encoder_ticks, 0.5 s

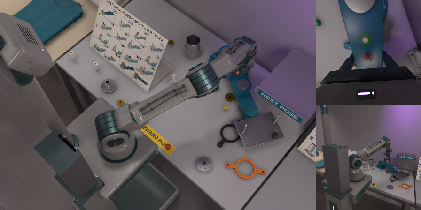R joints 32 61 36 70 -36 60 -51, 687 -149 100, 0 -1 -100, 85 -52 1, 80. Torso joints 563. Base. Camera -204 -522 1555, 32 33 -89, 68 -73 -3
2411,2739,2454,2842,1633,2732,1465,80,563,0,0,2048

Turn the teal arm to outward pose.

2390,2660,2400,2983,1687,2653,1739,70,563,0,0,2048
